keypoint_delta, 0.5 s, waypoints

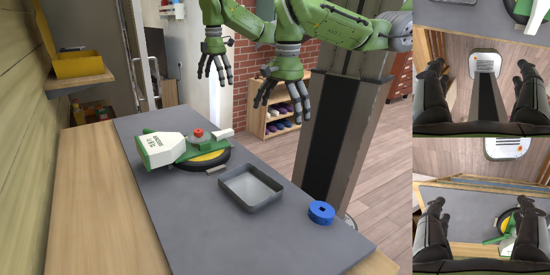R 23 218 875, 0 100 0, 57 0 -82, 126, tips 18 -74 147, 18 74 147, -18 74 147, -18 -74 147. L 201 248 608, 0 100 0, -57 0 82, 126, tips 18 74 147, 18 -74 147, -18 -74 147, -18 74 147. Base. Camera 411, -2 48 88, 100 3 0

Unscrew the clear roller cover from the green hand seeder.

R496502499501500501501500501 L496501499501500501501500501 B501500500
